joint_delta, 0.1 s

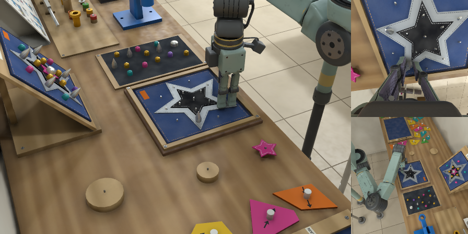R joints 82 99 -67 137 -67 98 -110, 519 -59 35, 0 0 -100, -20 -98 0, 19. Torso joints 573. Base. Camera 979 637 681, -32 -69 -65, -90 44 -2

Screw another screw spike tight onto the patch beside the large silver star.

R499497499498498503199500 B500500500
